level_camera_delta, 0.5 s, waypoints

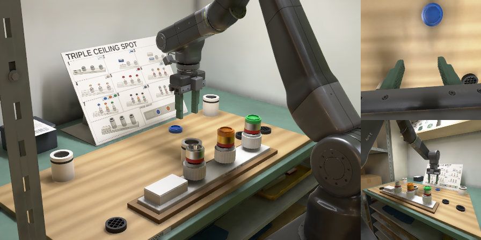R 27 466 1284, 0 100 0, 67 0 75, 59. Base. Camera 574, 1 36 93, 100 -1 0

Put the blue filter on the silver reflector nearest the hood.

R465545572501500500500 B500500500
